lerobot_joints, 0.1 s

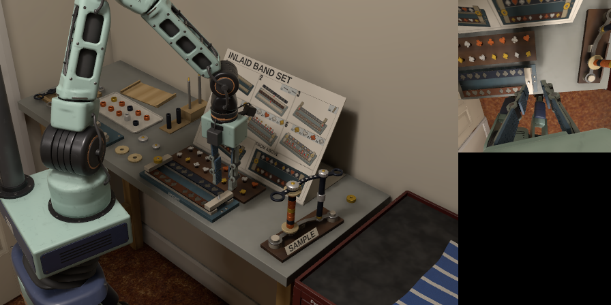R joints -39 21 -51 129 26 40 127, 385 -40 111, 0 0 -100, 39 -92 0, 34. Torso joints 395. Base. Camera -330 -1164 1093, 45 69 -56, 84 -54 0
{"j1.pos": -39.0, "j2.pos": 20.9, "j3.pos": -51.1, "j4.pos": 129.4, "j5.pos": 25.8, "j6.pos": 39.9, "j7.pos": 126.7, "grip.pos": 24, "t1.pos": 395.4, "forward.pos": 0.0, "left.pos": 0.0, "turn_left.pos": 0.0}

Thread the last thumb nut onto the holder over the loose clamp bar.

{"j1.pos": -39.1, "j2.pos": 20.9, "j3.pos": -51.1, "j4.pos": 129.4, "j5.pos": 25.8, "j6.pos": 39.9, "j7.pos": 126.8, "grip.pos": 24, "t1.pos": 395.4, "forward.pos": 4.4, "left.pos": -19.8, "turn_left.pos": 0.0}
